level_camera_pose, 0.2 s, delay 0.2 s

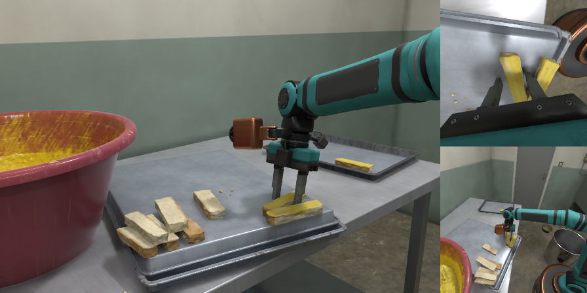R 143 366 845, -15 98 -15, 71 0 -70, 48. Camera 442, -1 27 96, 100 3 0
R536592461485598485571500430048

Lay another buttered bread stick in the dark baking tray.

R534591460481596480571499430048
